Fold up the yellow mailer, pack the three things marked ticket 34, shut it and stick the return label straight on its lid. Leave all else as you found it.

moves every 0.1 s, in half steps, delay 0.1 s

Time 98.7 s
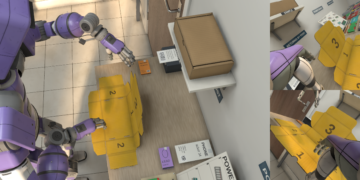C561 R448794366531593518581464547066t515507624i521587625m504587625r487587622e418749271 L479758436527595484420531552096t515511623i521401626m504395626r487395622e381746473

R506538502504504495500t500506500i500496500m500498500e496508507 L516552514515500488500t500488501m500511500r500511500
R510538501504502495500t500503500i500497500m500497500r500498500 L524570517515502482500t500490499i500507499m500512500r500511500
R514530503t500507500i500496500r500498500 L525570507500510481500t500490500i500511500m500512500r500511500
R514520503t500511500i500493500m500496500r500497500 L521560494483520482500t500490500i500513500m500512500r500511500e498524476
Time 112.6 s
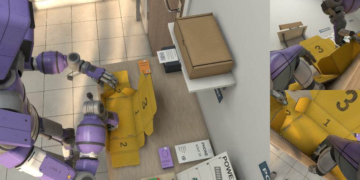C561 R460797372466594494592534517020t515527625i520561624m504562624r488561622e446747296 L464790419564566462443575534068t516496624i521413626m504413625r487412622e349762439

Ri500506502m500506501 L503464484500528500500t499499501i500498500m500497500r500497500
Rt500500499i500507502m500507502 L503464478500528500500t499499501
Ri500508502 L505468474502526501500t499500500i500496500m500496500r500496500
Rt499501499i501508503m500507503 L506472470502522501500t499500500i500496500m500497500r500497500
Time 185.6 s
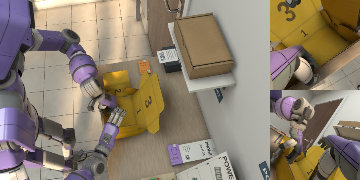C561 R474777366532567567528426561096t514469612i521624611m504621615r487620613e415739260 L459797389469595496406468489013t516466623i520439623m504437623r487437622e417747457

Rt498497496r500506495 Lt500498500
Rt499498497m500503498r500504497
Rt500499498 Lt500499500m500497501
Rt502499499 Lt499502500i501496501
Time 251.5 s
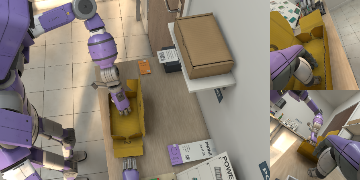C561 R486790320495574567494433574040t515520624i521574625m504574625r488575621e435731265 L475796392492599512448485584028t515474624i521432626m504431626r488432621e446693456

Li500486501m501500500
hold
Lm500501500
Rt500498500i500501500m500502500r500501500
R501504509i500502500r500502500
R499506521r500501500 Lm500501500
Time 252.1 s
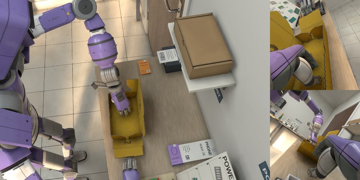C561 R486790320495574567494433574040t515519624i521574625m504574625r488575621e435731265 L475797392492599512448485584027t515474624i521432626m504431626r488432621e446693456

R498492537t500497500i500503500m500502500r500502500 Li501487502
R497468546t500499500i500501500
R498452554t500497500i500503500m500504500r500504500
R497452558t500499500i500501500m500501500r500501500
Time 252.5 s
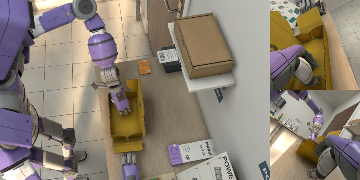C561 R486788326495574567494433574046t515517624i521577625m504577625r488577621e434730264 L475797392492599512448485584027t515474624i521432626m504432626r488432621e446693455

R497460564t501496500i500504500m500504500r500504500e504482493
R497468571t501499500i500501500m500501500r500501500
R498480573t500497500i500503500m500504500r500503500
R500492568m500504500
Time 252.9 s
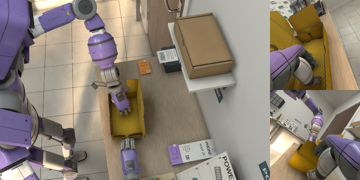C561 R485779339495575566494433574051t515514624i521580625m504580625r488581621e434726262 L475797392492599513448485584027t515474624i521432626m504432626r488432621e446693455

R503500565t500498500 Li500488501
R505508561
R503516552494500500500m500500501
R503518541485500499500
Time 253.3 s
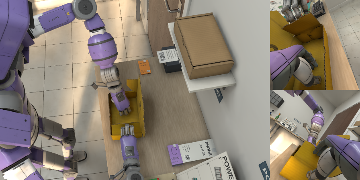C561 R485779352495574567494433574054t515512624i521580625m504583625r488582621e437729266 L475797392492599513448485584027t515474624i521432625m504432626r488432621e446693455

R502520532475500498500i500503500
R499524527465500497500i500501500m500501500 Li501488502
R499524521461500497500m500501500
R499526516459500497500t500501500i500499500m500499500r500499500
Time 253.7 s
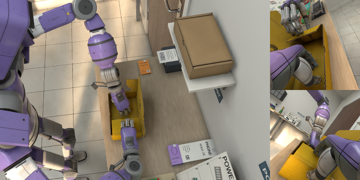C561 R485783359496584554493446584055t515512624i521582625m504581625r488582621e442728268 L475797392492599513448485584027t515474624i521432625m504433625r488432621e446693455

R500526513460500499500t500504500i500498500m500499500r500498500 Li500489503
R501522511462500500500t500509500i500495500m500498500r500496500
R502518507463500498500t501514499i500493500m500496500r500495500
R501520504465500497500t500506500i500497500m500498500
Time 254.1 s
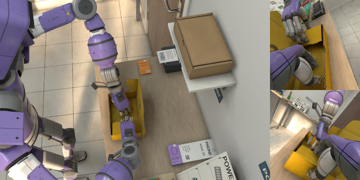C561 R484788361497596529492470595050t515515624i521580625m504581625r488580621e449720271 L475797392492599513448485584026t515474624i521433626m504432626r488432621e446693455

R501518503471500499500t500505500i500497500m500496500r500495500
R501518503477500500500
R502516501481500500500t500505499i500497500m500496500r500496500
R501514498485500499500t500506499i500497500m500497500r500497500 Li501488501
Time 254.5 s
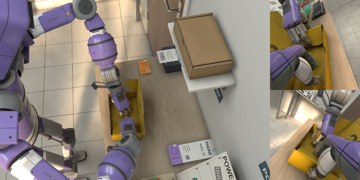C561 R484791360499600509492491599042t515519624i521576625m504577625r488575622e455714276 L475797392492599512448485584026t515474624i521433626m504432626r488432621e446693455

R501512496490500499500t500506499i500497500m500497500r500497500
R501512496492500499500i500496500m500497500r500497500
R501512496494500500500t500505500m500497500
R501510496496500501500t500505500i500496500m500497500r500498500
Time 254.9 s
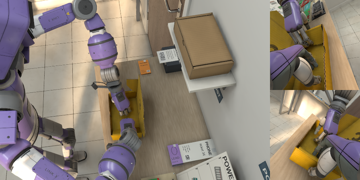C561 R485793359501600501492499600035t515523624i521573625m504574625r488571621e457712278 L475797392492599513448485584026t515474624i521432625m504433626r488432621e446693455

R500510494497500501500t501507499i499496499m500497500r500498500 Li501489502
R500508494t501508498i499495499m500496499r500497500 Lm500500499
R501508492t501509498i500494499r500497500
R503506492506500502500t501508498i500494499m500496499
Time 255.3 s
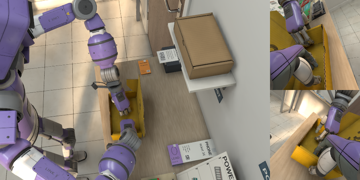C561 R485794358501600498492502600028t515527623i521570625m504570625r488568621e458712278 L475797392492599513448485584026t515474624i521432625m504433625r488432621e446693455

R503506492512500502500t501508499i500494499r500498499 L496510507e499508502
R501504492516500501500t500508499i500493499m500496500r500497499 L496496507m500500501e494504511
R501504492515500501500t500509498i500492498 L496468505i500491502e487492521
R503504492512500502500t501510497i500491498m500495499 L498436499t500502500i500492501m500498500r500498500e481478530
